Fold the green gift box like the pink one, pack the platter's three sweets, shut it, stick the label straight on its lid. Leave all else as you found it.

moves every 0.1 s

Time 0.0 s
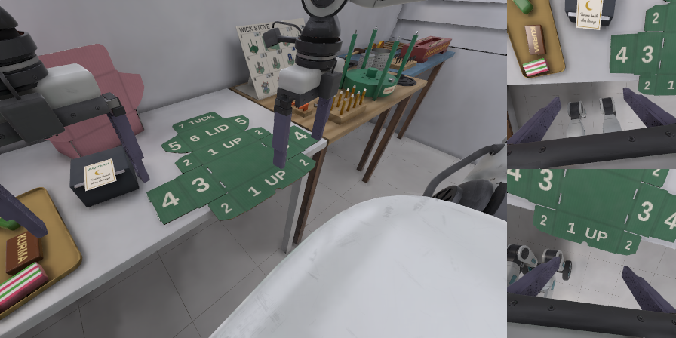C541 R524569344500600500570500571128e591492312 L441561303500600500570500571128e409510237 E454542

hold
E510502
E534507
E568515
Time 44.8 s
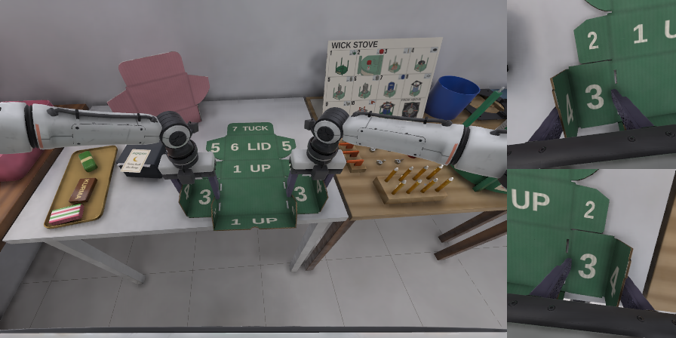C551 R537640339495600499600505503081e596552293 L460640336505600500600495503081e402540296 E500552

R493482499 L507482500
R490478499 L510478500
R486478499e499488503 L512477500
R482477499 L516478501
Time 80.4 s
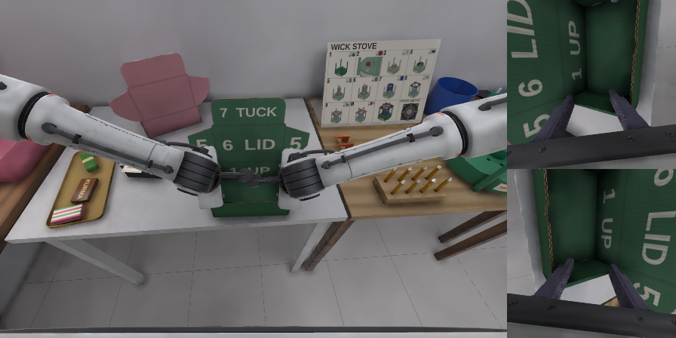C551 R520626343501582557510443582073e586536301 L473626341498584553514553417073e412527302 E500552

hold
L493515501
hold
hold
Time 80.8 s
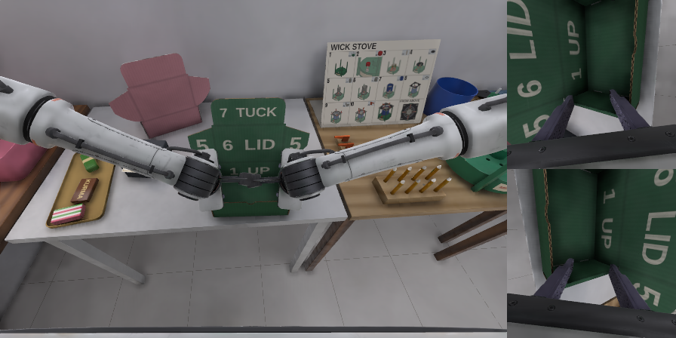C551 R520626343500582557509443582074e586536301 L473626341497583555513555418074e413528302 E500552

hold
hold
hold
R508522498 L494518501
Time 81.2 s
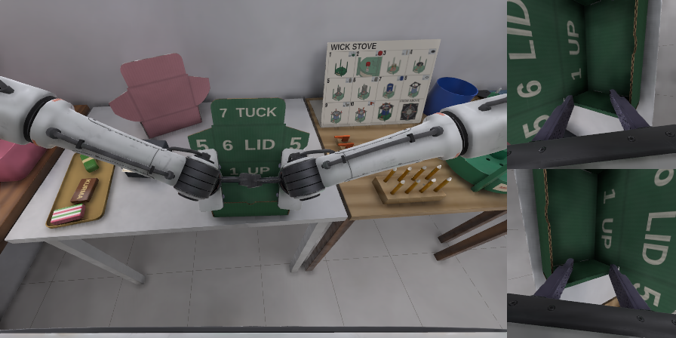C551 R520626343500582557509443582074e586536301 L473626341497583555513555418074e413528302 E500552

L494522501
R508523498 L494523501
hold
hold
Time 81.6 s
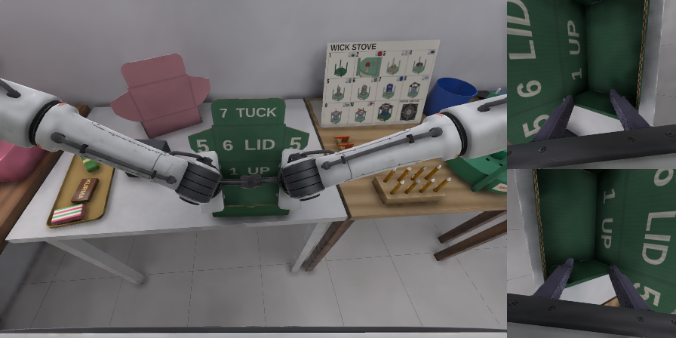C551 R520626343500582558510443581074e586536302 L473627341497582557513557419074e414529303 E500552

R507522498491503500500 L494522500491498500500
R505521497488506501500 L496520500488495498500
R502519496484508502500 L499518499484493497500
R502518495480506501500 L500518498481495498500
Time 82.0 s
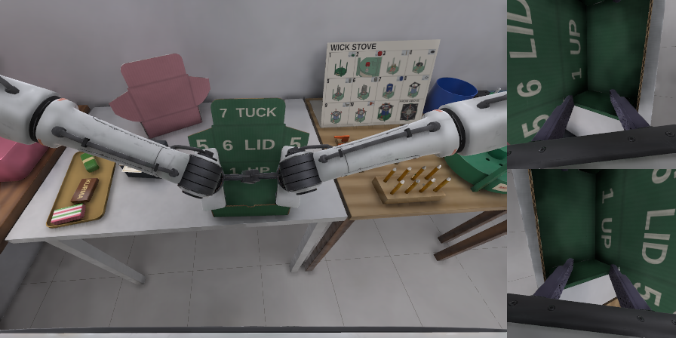C551 R519626343502585553514447584074e585536302 L474626341495585553518553417074e414528303 E500552

R501518494479502499500 L500517496479498500500
R502518493478499498500 L500517495478501500500
R501518492479497498500 L500518495478504500500
R501519493484498499500 L500519495484503500500
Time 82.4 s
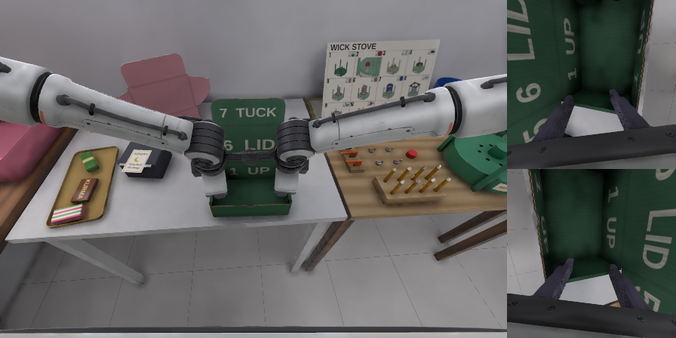C551 R520625342505593535511464593074e583532303 L474625340493594534515535408074e415525303 E500552

L501520496
R500521494491500501500
hold
hold
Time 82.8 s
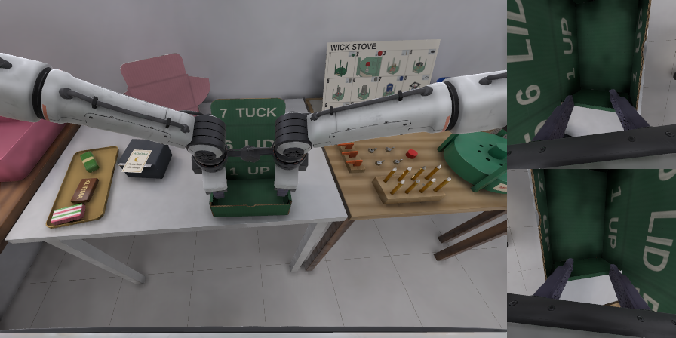C551 R520624342506594533510467594074e582532303 L474625340492594533514534407074e416524303 E500552

hold
hold
hold
R500522494 L501522496
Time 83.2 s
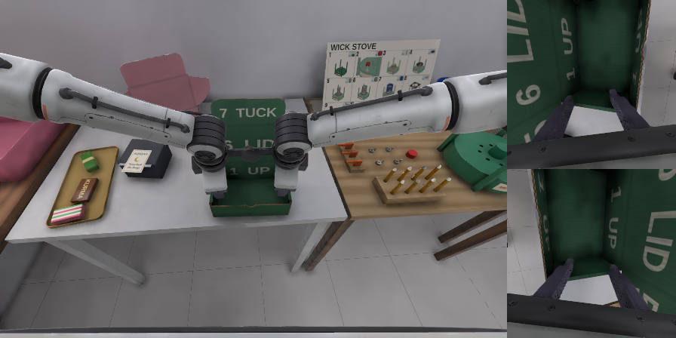C551 R520625342506594533510467594074e582532303 L474625340492594533514534407074e416524303 E500552

R500523494 L501524496
hold
hold
R501523494
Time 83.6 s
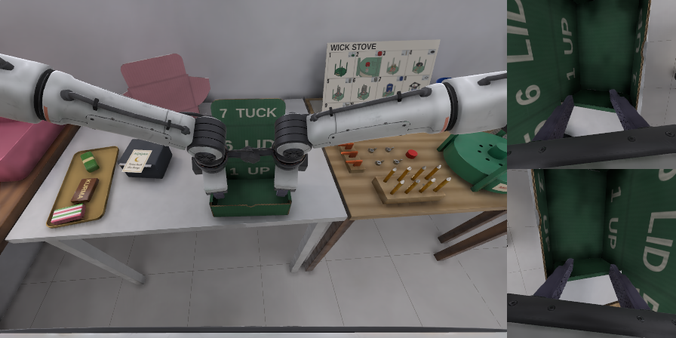C551 R519625342506594533510466594074e582532303 L474625340492594534514534407074e416525303 E500552

hold
hold
hold
hold
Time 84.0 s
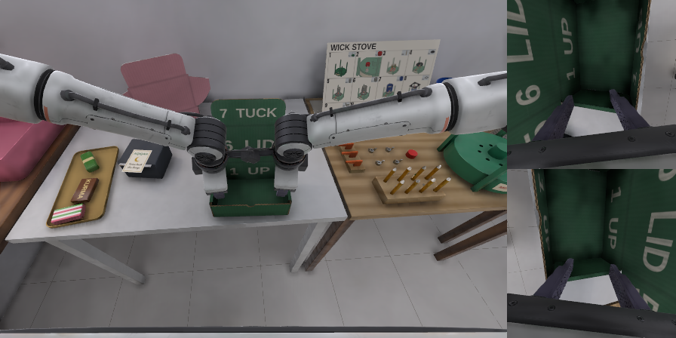C551 R519625342506594533510466594074e582532303 L474625340492594534514535407074e416525303 E500552

hold
hold
R501504496492506504500 L501504498492496495500e495498498
R502486498493512506466e510489496 L499487500493489493500
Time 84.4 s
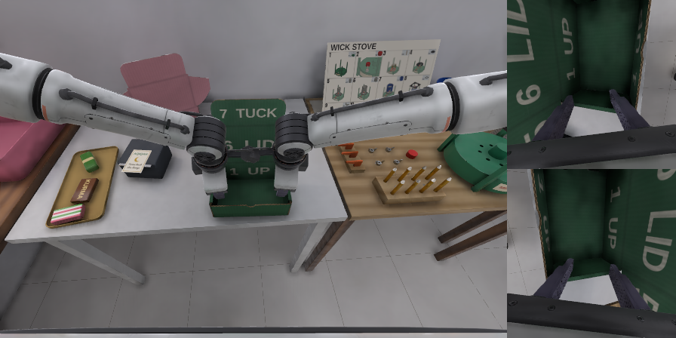C551 R520624341505595532513468594073e583531302 L474624339493595532517533407073e416523302 E500552

R510478498494521507500 L491478499495480492500
R518478495495528507500 L483477495496473492500
R525488493494534507500 L476488493494467493500
R529496494493537507500 L472496493493463493500e482498492
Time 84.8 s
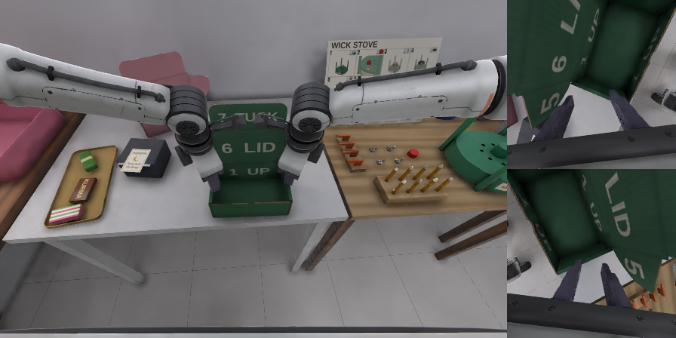C551 R527615338506597523552478583040e590527298 L467615337493597523554523419073e407520298 E500552

R530499494492539506500 L470498491493462493500
R530498493493538506500 L470497491493462493500
R529497493493535506500e521500488 L470498491493462493500
R528497493494530506500 L471498492493462494474
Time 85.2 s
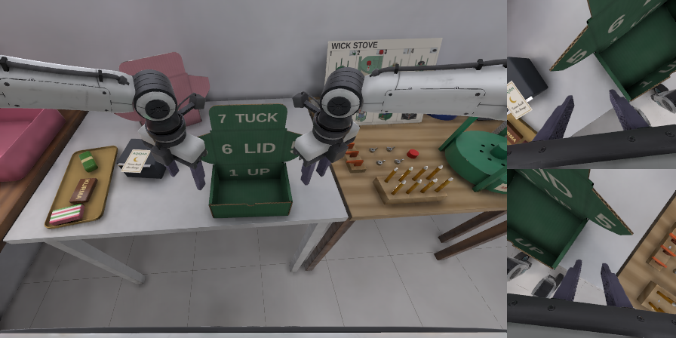C551 R540614335505600509590492543040e600528293 L454615333495599509592508462073e396521292 E500552

R525496495496520507500 L468498496495465495500
R523495496498508507500 L463500502497470496500e476501481
R520493498501494507500 L454502512501477497500e477501480
R517492499503483508500 L446503522504483499500
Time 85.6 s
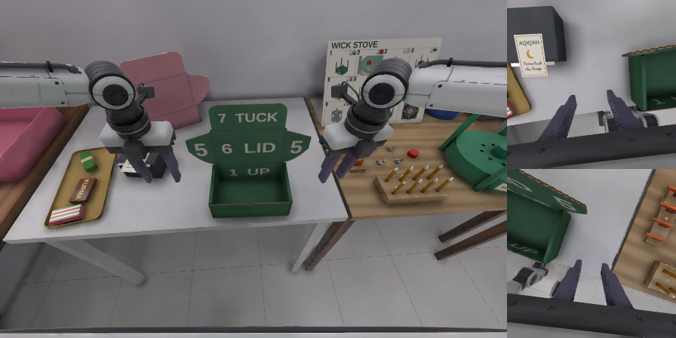C551 R550611333495600505595503530040e611529284 L437614335500600503600500507052e386522284 E500552

R514491500505472508500 L441505526506486501500
R513491500507465508500 L441505526507488502500
R513491500508463508500e520503475 L441505527507488502500e488505487
R513491499508462509500e517503478 L440504527506488502500e492503490
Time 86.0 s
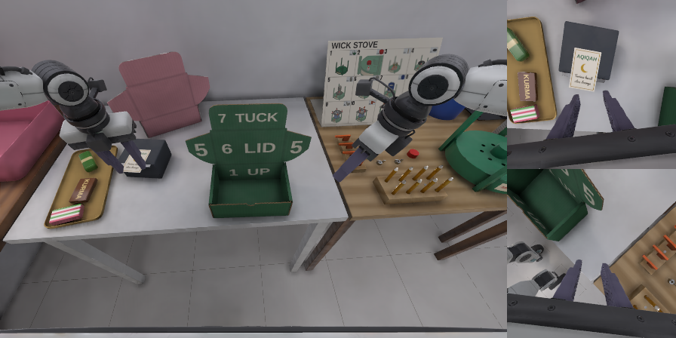C551 R556607333478597509570509571040e621531273 L411616346497599512596500527047e378525276 E500552

R513491499508461509500e513505481 L440504528507488502500e494506494
R513490498509462508500e510505485 L440505527507488502500e496507496
R513490498509462508500 L440505527507487501500
R513491498508464508500 L440504527507487501500
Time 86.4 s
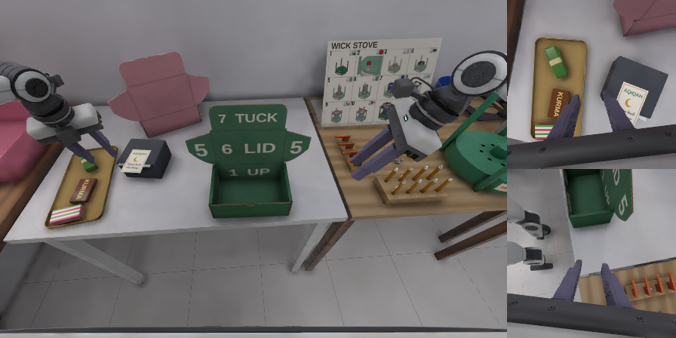C551 R562603332462592503518504598040e626533266 L384618358493598520589497545047e376528275 E500552

R508495499505477505500 L441504527507488502500
L444506527506488502500
L456515521505491501500
R500500500 L471523514504494501500
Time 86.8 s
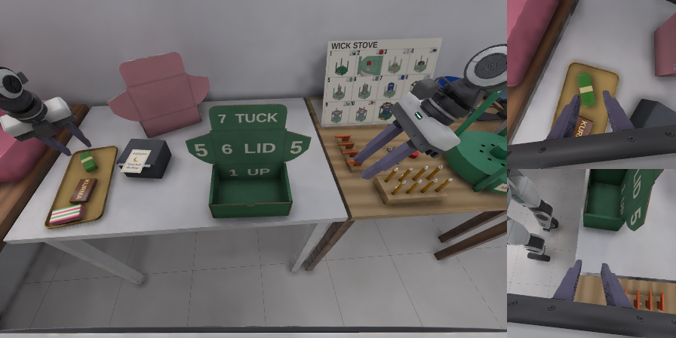C551 R564601332458591499498500600040e626534265 L360621369488596526580494559047e380535280 E500552

L486518507
hold
L501500501501500501500
hold
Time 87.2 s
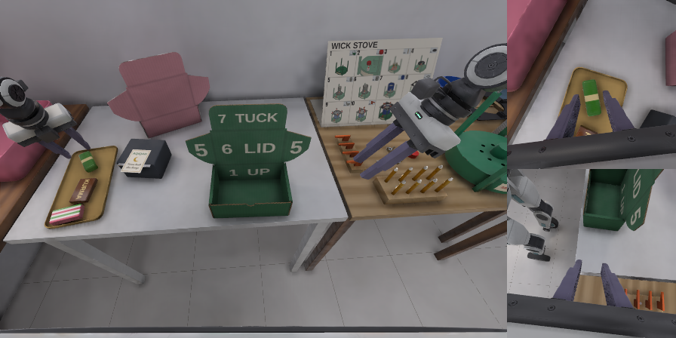C551 R564601332458591499498500600040e626534265 L357625371486595528579494561047e382539282 E500552

hold
hold
hold
R501501500
hold
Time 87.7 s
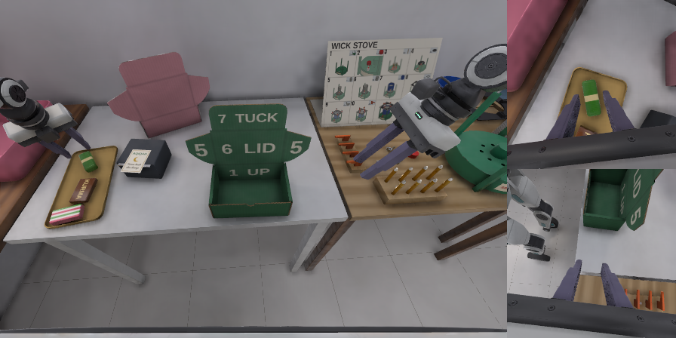C551 R565601332458591499498500600040e626534265 L357625371486595528579494561047e382539282 E500552

hold
hold
L501521499497499503500
L501538499496498505500e520519517
L501535500497498504500e519519515
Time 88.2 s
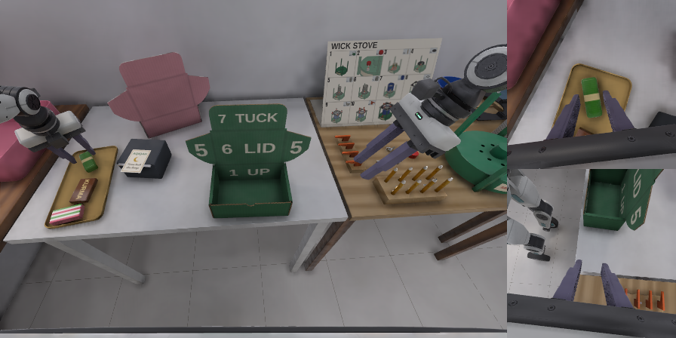C551 R565601332458591499498500600040e626534265 L357634370482595525578499562047e387543285 E500552

L499520500e512512509
L500509499500500500500e505506504
L500503500e501503500
hold
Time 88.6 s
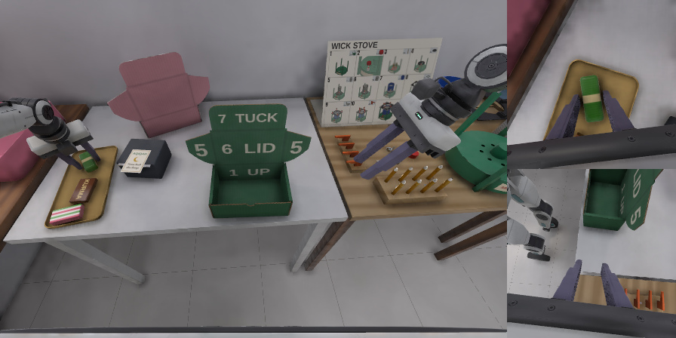C551 R565601332458591499498500600040e626534265 L357639370481595524578500563047e390547287 E500552

L500500500500500500497
L500500500500500500496
hold
L500500500500500500497
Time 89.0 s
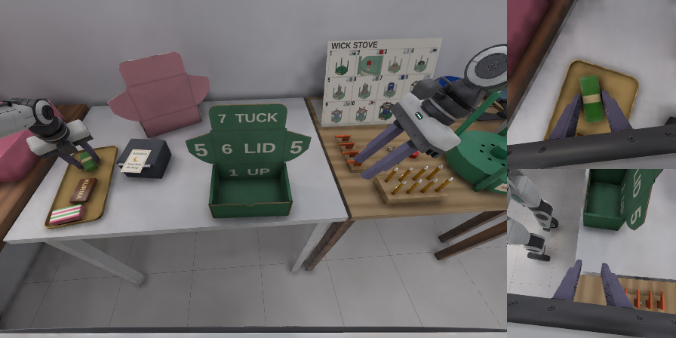C551 R565601332458591499498500600040e626534265 L357639370480595524578500563043e390547287 E500552

hold
L500500500500500500497
hold
L501500500500500500497
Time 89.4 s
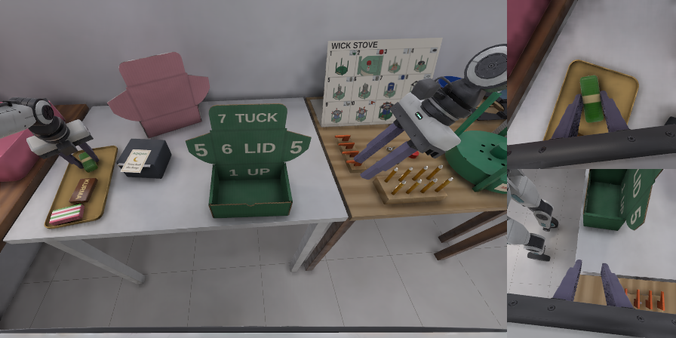C551 R565601332458591499498500600040e626534265 L357639370480595524578500563037e390547287 E500552

hold
hold
hold
hold
L499476500
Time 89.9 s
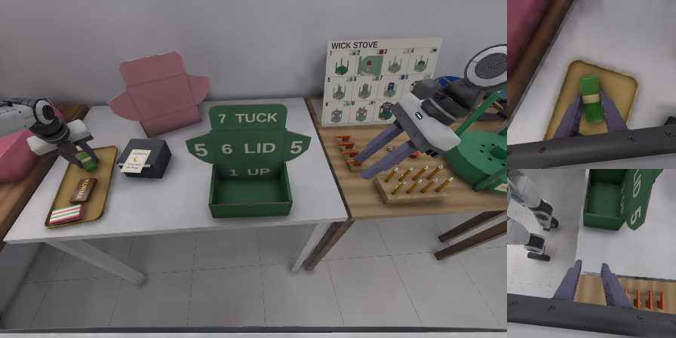C551 R565601332458591499498500600040e626534265 L357639370480595524578500563035e390547287 E500552

L500452500
L502443498
L509450496500502500500
L525466490500505500500e483472481
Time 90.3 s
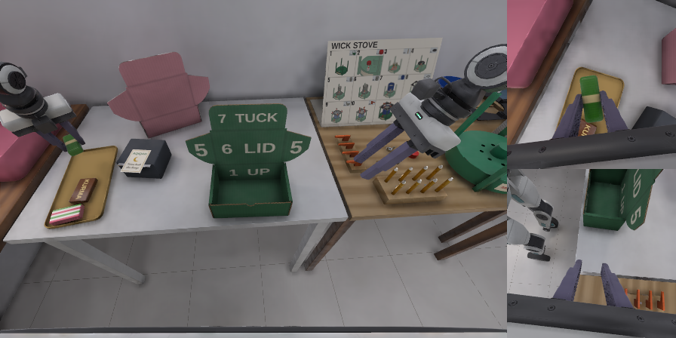C551 R565601332458591499498500600040e626534265 L360616369481595525579500561035e382533281 E500552

L541482482499509500500e483477478
L553493475499511499500e484484478
L560499473500513499500
L563502472500514499500e489501485
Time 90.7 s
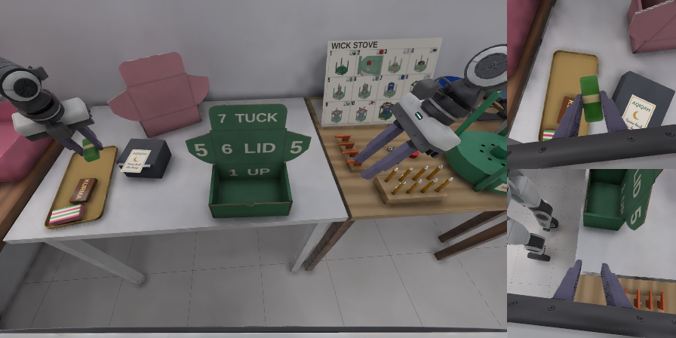C551 R565601332458591499498500600040e626534265 L384613358485595528589500546035e375525272 E500552

L564502472499513500500
L564501472499513500500
L564501472499514499500
L563501471499514499500e504497506
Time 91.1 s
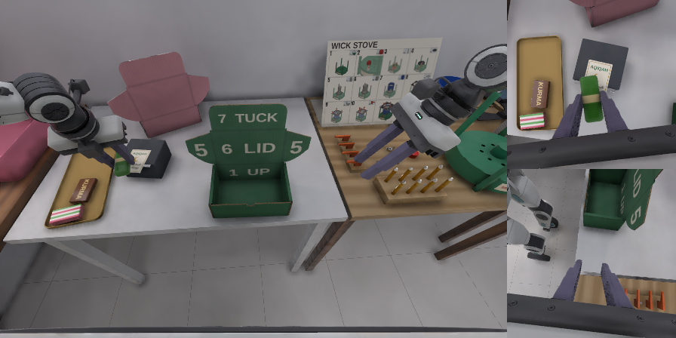C551 R565601332458591499498500600040e626534265 L412613346491595530596501528035e373526269 E500552

L563501472500513499500e509495512
L563501473500513499500e512495516
L563502473499513499500e518495522
L564501480499511499500
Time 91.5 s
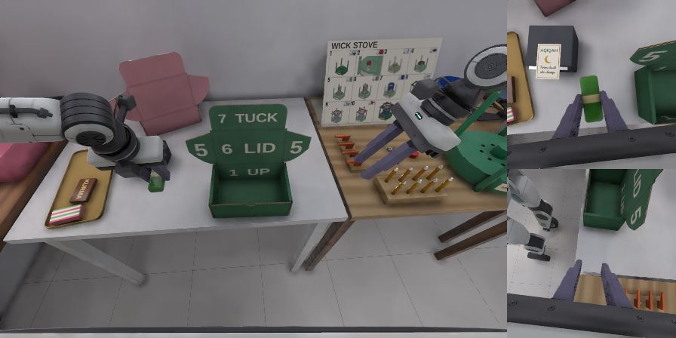C551 R565601332458591499498500600040e626534265 L439613334497595531600500509035e379523277 E500552

L565501489500508499500
L566502499500504498500
L567502506e550501538
L567502509499501498500e554502534
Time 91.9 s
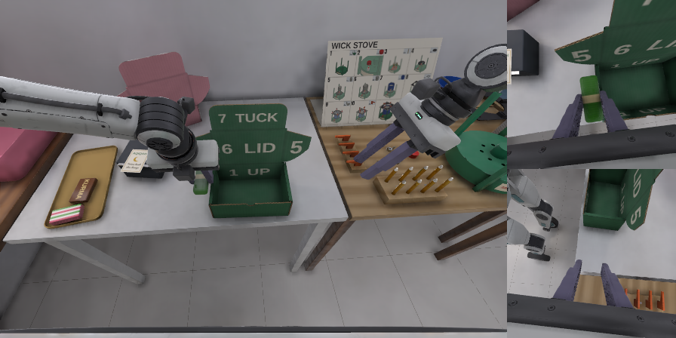C551 R565601332458591499498500600040e626534265 L469614334500595531600499503035e397523293 E500552

L568501510500501498500e555503528
L567501510500501497500e555506522
L567502510e557508517
L567501510501501498500e557509512
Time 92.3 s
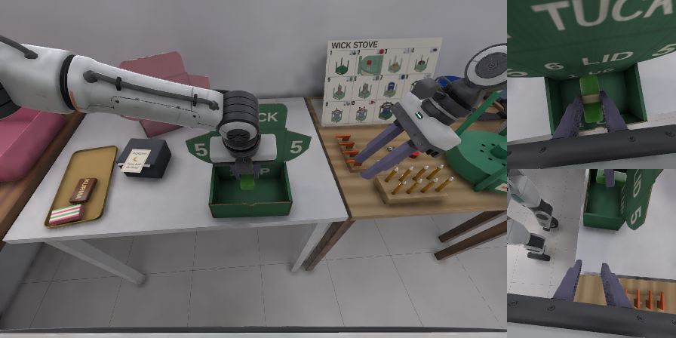C551 R565601332458591499498500600040e626534265 L499615338503595530600496502035e423526303 E500552

L563501509501501498500e555511507
L539501506e532506502
hold
L499499502501500499500
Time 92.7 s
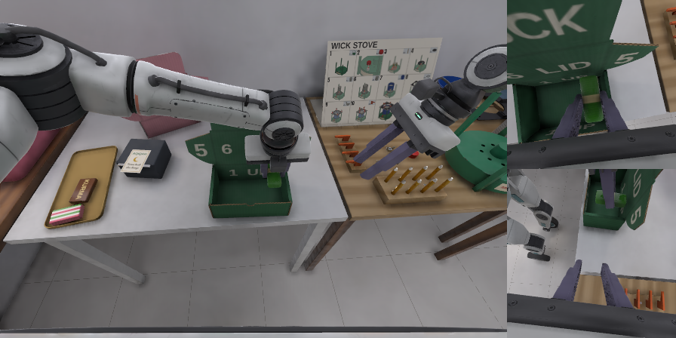C551 R564601332458591499498500600040e626534265 L512616339504595530600495502035e439529305 E500552

hold
L499503501
L499520501
L499538501
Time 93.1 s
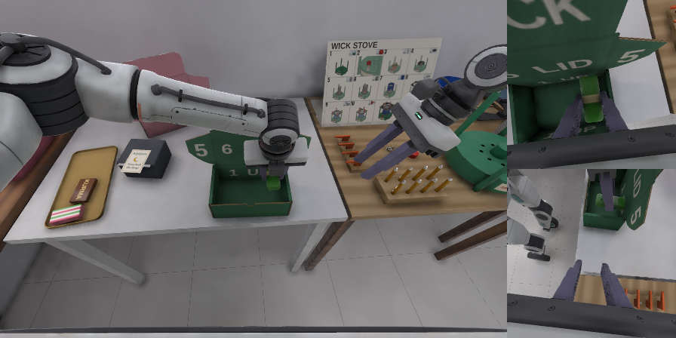C551 R565601332458591499498500600040e626534265 L512622340504595531600495502035e439531305 E500552

L500546500
L500544500e509524499
L500532499
L500518500500500499506
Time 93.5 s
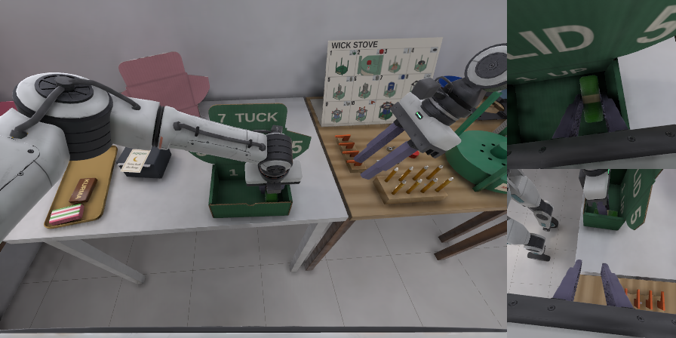C551 R565601332458591499498500600040e626534265 L512638340504595531600495502035e442541305 E500552

L500508500
L500502500
hold
hold
hold
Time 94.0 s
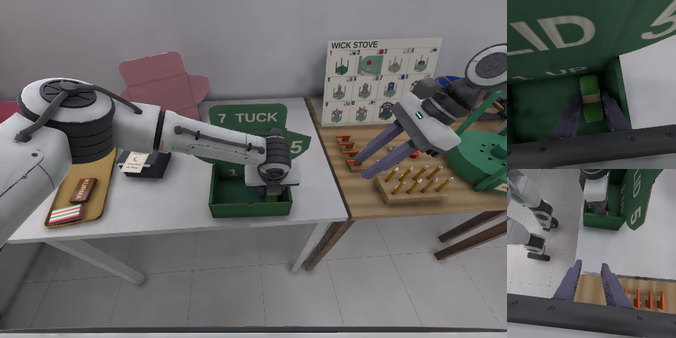C551 R565601332458591499498500600040e626534265 L512639340505595531600494502041e442543305 E500552

L500474500
Re501500500 L499450500e491469502
Re501500500 L493445499499500501500e486465501
L484454497498500501500e479470499
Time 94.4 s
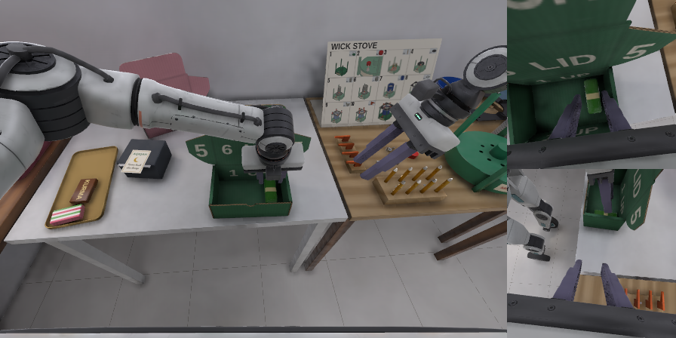C551 R565601332458591499498500600040e626534265 L510620339505595530600494502041e438533306 E500552

L464471496495500501500
L446486493492500501500
L435495491491500501500
R500500500 L432499490491500502500e445495484
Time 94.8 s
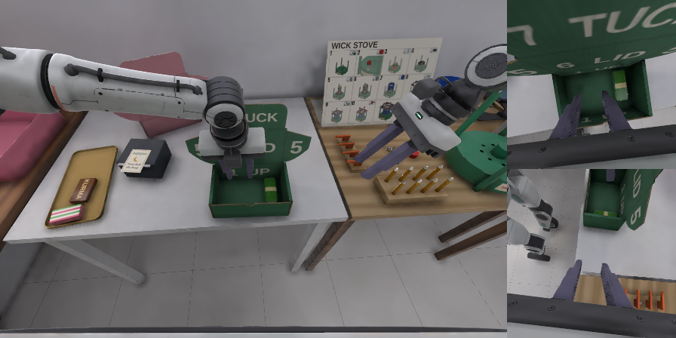C551 R565601332458591499498500600040e626534265 L486614336504598520600496502041e418527302 E500552

L431500490490499502500e448495480
L431500490490499502500e451499477
L430500490490500502500e453500473
Re500497501 L430500492491500502520e459500472
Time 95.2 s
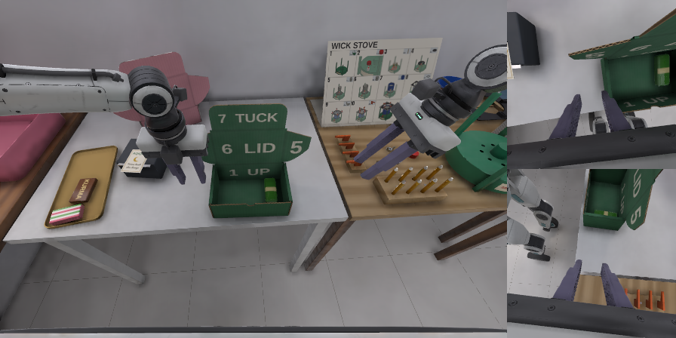C551 R565601332458591499498500600040e626534265 L455613332502600506600498503041e395526292 E500552

L431501496493499502500e464502472
L432503501495499501500e468504472
L431505505497499501500e472506472
L432505509499499501500e477505474
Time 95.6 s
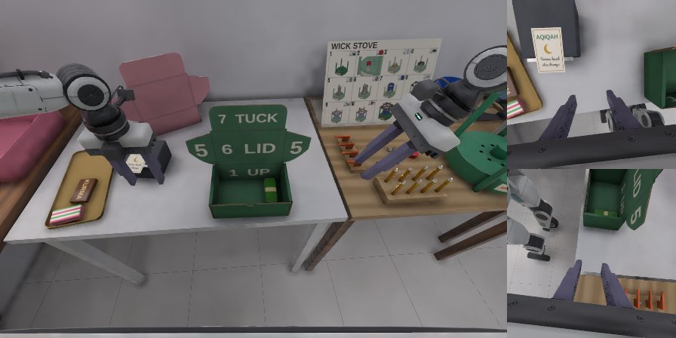C551 R565601332458591499498500600040e626533265 L425615333501600499600499505061e380528279 E500552

L432505510500498501500e481503476
L432505510
L432505509
L432505509500499501500
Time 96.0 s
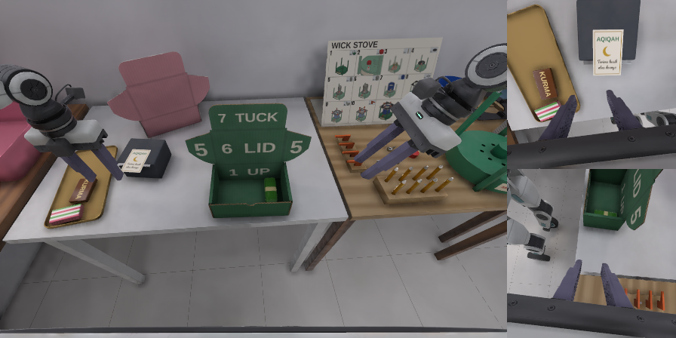C551 R565601332458591499498500600040e626533265 L395617338501600499600499506061e373530270 E500552

L432505510
L435507510501499501500e499504498
L448516507501499501500e502506504
L465523505e505509508
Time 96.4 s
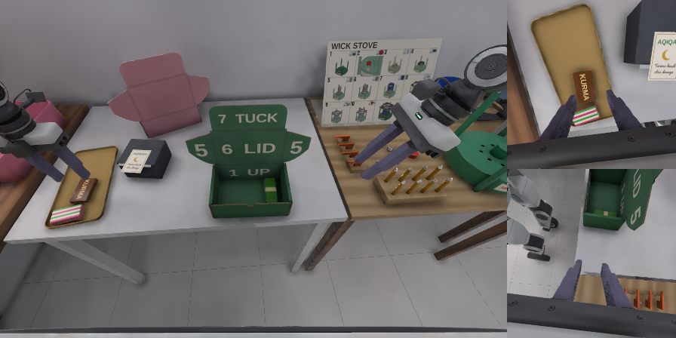C551 R565601332458591499498500600040e626533265 L370623341501600499600499508061e372533269 E500552

L483517504
L495506502
hold
hold
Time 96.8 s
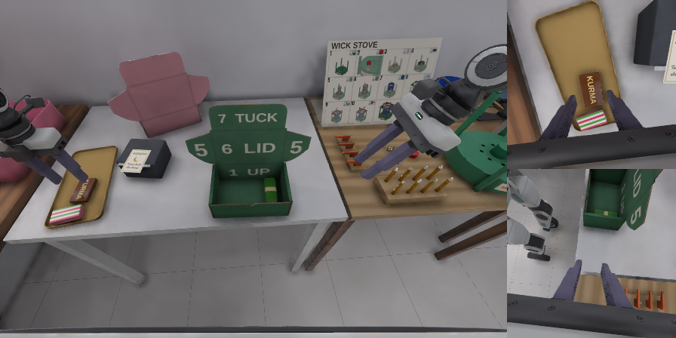C551 R565601332458591499498500600040e626533265 L367626342500600500600500508061e373535270 E500552

L500521501
L500540500
L500536500
L500520501
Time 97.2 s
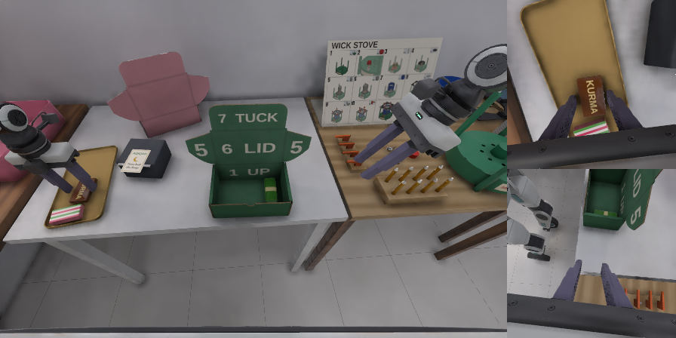C551 R565601332458591499498500600040e626533265 L367638341500600500600500508061e375541273 E500552

L501509500
hold
hold
L500499500500500500497
L500500500500500500496
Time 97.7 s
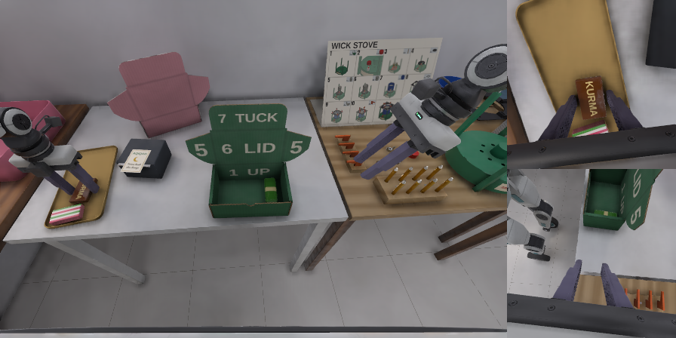C551 R565601332458591499498500600040e626533265 L367640342500600500600500508061e376542273 E500552

hold
L500500500500500500497
hold
L500500500500500500497
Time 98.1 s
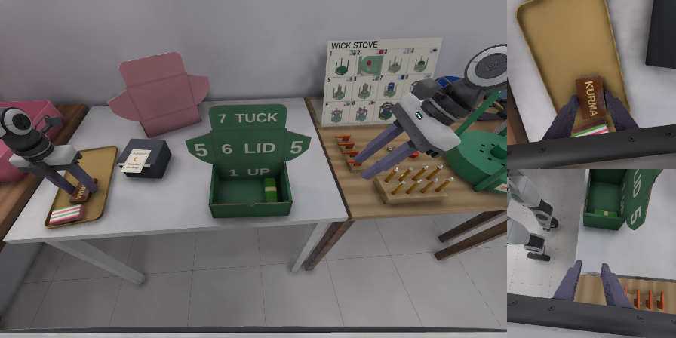C551 R565601332458591499498500600040e626533265 L367640342500600500600500508055e376542274 E500552

L500500500
L500500500500500500497
hold
hold
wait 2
